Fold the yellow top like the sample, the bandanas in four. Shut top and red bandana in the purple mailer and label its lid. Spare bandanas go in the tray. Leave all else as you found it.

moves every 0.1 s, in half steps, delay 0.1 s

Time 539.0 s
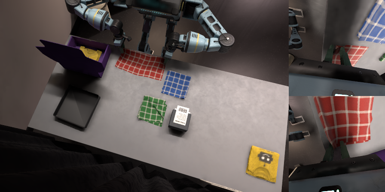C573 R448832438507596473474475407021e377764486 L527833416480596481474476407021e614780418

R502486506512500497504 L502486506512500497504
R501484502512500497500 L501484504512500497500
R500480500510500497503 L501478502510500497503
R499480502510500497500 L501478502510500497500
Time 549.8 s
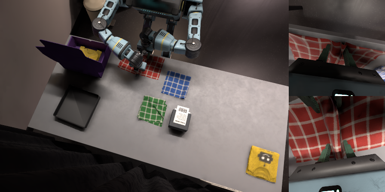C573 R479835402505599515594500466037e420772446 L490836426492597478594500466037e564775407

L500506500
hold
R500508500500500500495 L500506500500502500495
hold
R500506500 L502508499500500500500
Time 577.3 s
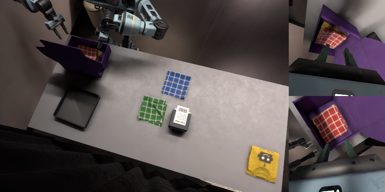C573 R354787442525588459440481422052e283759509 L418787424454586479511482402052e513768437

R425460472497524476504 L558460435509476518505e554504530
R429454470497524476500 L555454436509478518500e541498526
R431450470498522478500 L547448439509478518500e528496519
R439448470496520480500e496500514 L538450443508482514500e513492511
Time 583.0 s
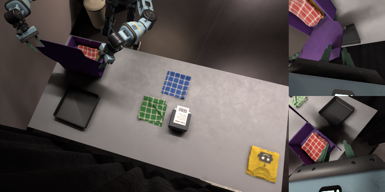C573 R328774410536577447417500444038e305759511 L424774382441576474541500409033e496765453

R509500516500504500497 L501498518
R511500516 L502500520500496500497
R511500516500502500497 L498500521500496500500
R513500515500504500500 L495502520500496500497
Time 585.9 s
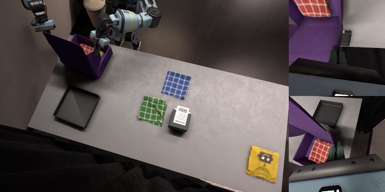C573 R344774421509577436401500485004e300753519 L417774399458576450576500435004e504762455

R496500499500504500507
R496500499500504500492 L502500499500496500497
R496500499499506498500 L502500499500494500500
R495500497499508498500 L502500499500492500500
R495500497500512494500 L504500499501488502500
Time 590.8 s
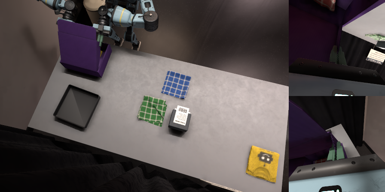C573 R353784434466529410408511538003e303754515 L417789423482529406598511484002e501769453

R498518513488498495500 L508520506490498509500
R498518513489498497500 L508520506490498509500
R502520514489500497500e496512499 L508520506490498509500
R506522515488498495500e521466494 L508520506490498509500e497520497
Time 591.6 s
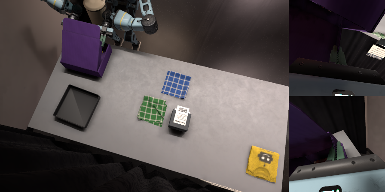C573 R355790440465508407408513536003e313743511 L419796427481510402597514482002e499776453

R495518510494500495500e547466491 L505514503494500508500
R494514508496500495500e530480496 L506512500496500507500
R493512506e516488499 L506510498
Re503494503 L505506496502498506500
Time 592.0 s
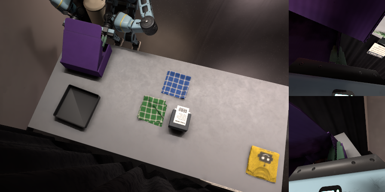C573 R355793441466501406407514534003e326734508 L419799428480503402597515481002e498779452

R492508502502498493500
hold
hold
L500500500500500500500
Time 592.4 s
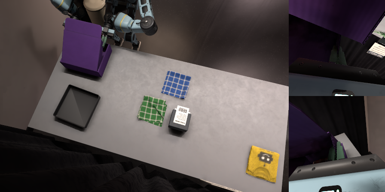C573 R355793441466500406407514534003e327733507 L419799428480502402597515481003e498779452

hold
hold
L501502496
L500500500500500500500
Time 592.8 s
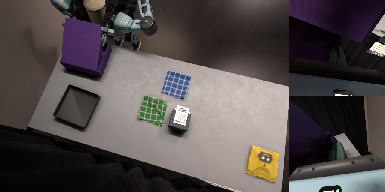C573 R355793441466500406407514534003e327733507 L419799429480501402597513480002e497779452

hold
hold
hold
L501502496501500504510
L501502496501500504506
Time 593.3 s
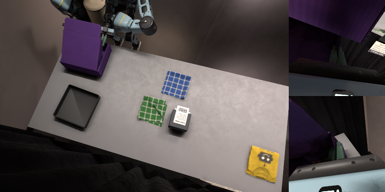C573 R355793442465500406407514535002e327733507 L418799429480501402597511480002e497779452

L499500498501500502503
hold
hold
L499502498
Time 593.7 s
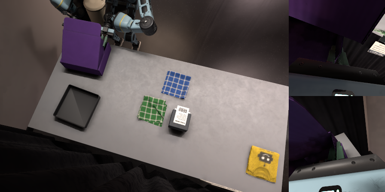C573 R354793442465500406407516534002e326733508 L419799429481501402597512481011e497779452

hold
R502506499503498497500
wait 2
R502504499 L504510499504500505500
L510518499505500511500
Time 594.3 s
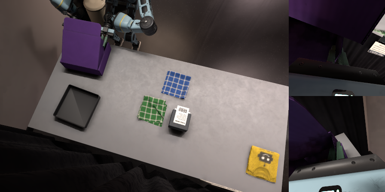C573 R354793442465500406407516534002e327734508 L419799429480501402597513481011e497779452

L511520501505500509500
L507518504504500505500
L505512503
hold
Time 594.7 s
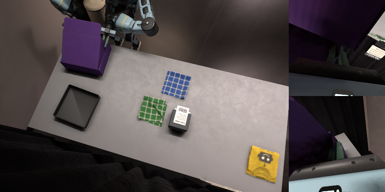C573 R354793442466500406407516534002e327734508 L420803429480503402596519481011e499782453

L502502499
hold
L502502499499498498495
L501500502496498495500
L501500504495498491500e489490497
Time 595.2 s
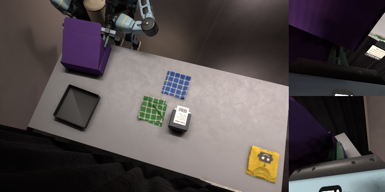C573 R355793442466500406407516534002e327734508 L420803430480503402596518480007e499783453

L503500503496498495497
hold
hold
R500500500500500500500
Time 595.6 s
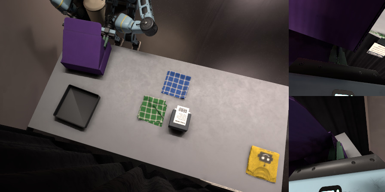C573 R355793442467500406407516533002e327734508 L420803430480502402597513480005e498781452

hold
L502498499501498504500
hold
R498500499499502498510
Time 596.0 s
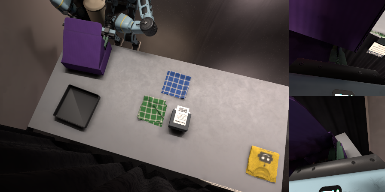C573 R355793442467500406407515533002e327734507 L420803430481502402597513481004e497781452

R498500499499502498508
L502500499
L500500500499502504492
R498500501500500500509
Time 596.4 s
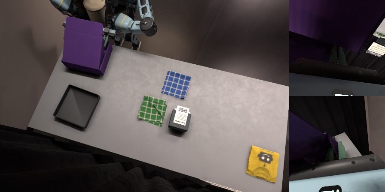C573 R355793442467500406407516533011e327734507 L420803430481502402597513482003e497781452

hold
hold
hold
hold
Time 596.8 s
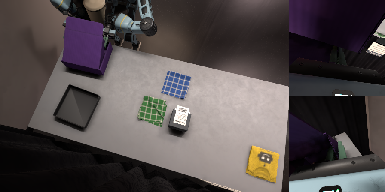C573 R355793442467500406407515532018e327734508 L420803430481502402597513482002e497782452

hold
hold
hold
R497502505505502496500
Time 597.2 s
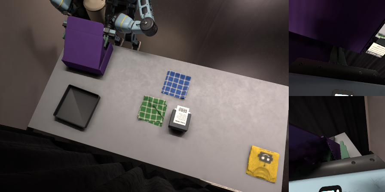C573 R355793442467500406407516533020e326734508 L420803430481502402597514481002e498782452

R498504513511502495500e477500513
R500504521515500496500e462506519
R500504527517500495503e457510523
R501504533522502496500e453510526
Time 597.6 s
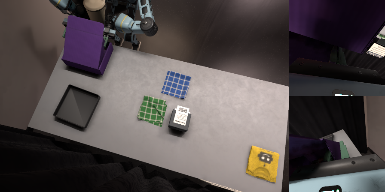C573 R355794445466509406408516535021e322734510 L420803430479502402597514480002e498781452

R502504535526502495500e454512528 L503498497500496500500
R502506535527500494500e456510529
R504506534527500494500e460510528
R503504530527500494500e462516526
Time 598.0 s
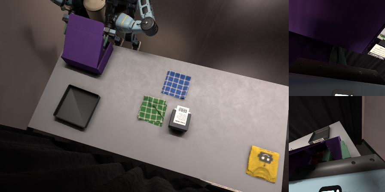C573 R356795451467529410408513538024e313736516 L419803431476502403596515477002e499781453

R498502528527500494497e460518528
R484500523525500493500e454520536
R468498518523500493500e444530545
R446496516520498496500e432544559 L515502485
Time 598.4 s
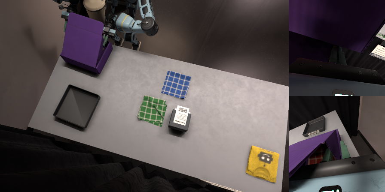C573 R355796456468547418409509540023e305740521 L418803432474502404596514474003e499781453

R430494516518496499503e424554574
R421486514518492503500e428556583 L522500481501480504497
R416476512519490507500e436552587
R418468511519490509496e450542579
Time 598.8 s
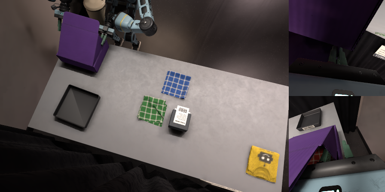C573 R346795457474558423405501533035e293749531 L414802434470501405595513470006e497780452

R510504499495504497500e507492490 L509502495500498500500
hold
hold
L506498498
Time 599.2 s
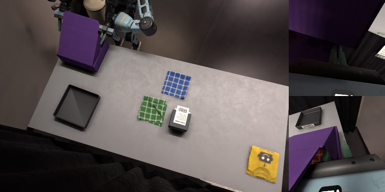C573 R347795456473558423405500532031e293750531 L414802434467502405594511468004e496780452

L503498497501494504497
hold
hold
hold
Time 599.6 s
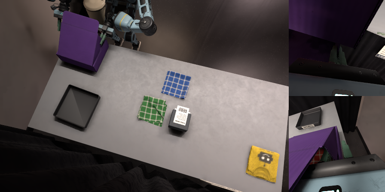C573 R347795457474558423405501533031e292750532 L414802435468502405594510468004e496780452

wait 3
R496500501500500500540
R498502501500500500533e496514499
R502502501
R504502501499500498510
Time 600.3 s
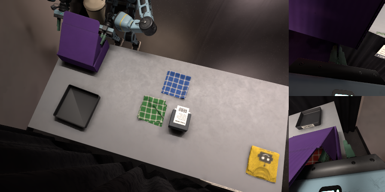C573 R347795457474558423405500533048e292751531 L414802434469502405595510470003e496780452

R506502498
R506502498
R504502499
hold
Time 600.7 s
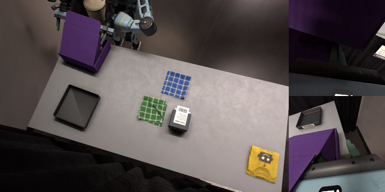C573 R348795457474559423405501533058e292751531 L415802434470502405595512470002e496780452

hold
hold
R502500499
R504500499 L499500498499500502500
R508500498 L501500496499498502500
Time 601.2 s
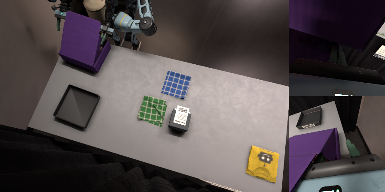C573 R348795457474558423405501533058e293751530 L415802434470502405595512470002e496780452

R510502497500498500500 L503498495
R512502497 L502498493499496502500
R512502499500498500500 L502498491
R512502499500498500500 L502500491
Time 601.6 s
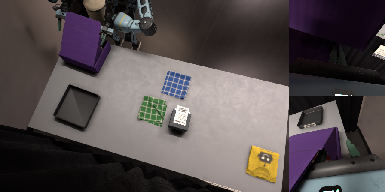C573 R350796456475558423405501532058e294751529 L415802433472503404595512472002e496780452

R512502499500498500500 L504500491496496501500
R512500499500498500500 L504498491496494501500
R510500499500496500500 L501498489499494502500
R508502500 L501498487499496502500
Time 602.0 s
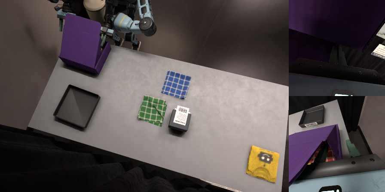C573 R353796456476558422405501530058e295751527 L415802431475502403596512475002e496781452

R506502500500496500500 L501500489498496501500
R507500502 L503500489498494501500
R507500502500498500500 L503498489498494501500
R507500502500496500500 L502498487499496502500
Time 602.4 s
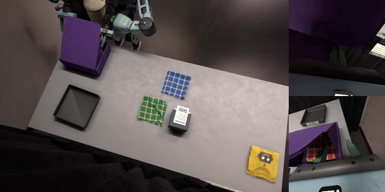C573 R354796456478558422404501528058e295751526 L416802428478502402597512479002e495781452

L502500487499496502500
R502500501500496500500 L503500489498494501500e496498499
R502500501 L502500491498494501500e491494498
R503500503500498500500 L500498494
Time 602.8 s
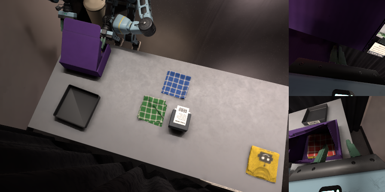C573 R355796456480558421403501525058e295751526 L416802426482502402598512482002e495781452

L501500496
hold
hold
hold
R493500504
